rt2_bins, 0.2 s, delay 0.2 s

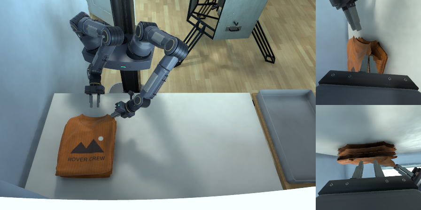R 463 -58 88, 89 16 -43, -18 98 0, 30. L 528 82 115, 14 -75 -65, -12 64 -76, 3. Base. Camera 1075 381 1132, -54 -5 -84, -14 99 3

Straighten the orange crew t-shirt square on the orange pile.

0 128 128 128 128 128 128 185 127 128 118 127 127 128 255 128 128 128
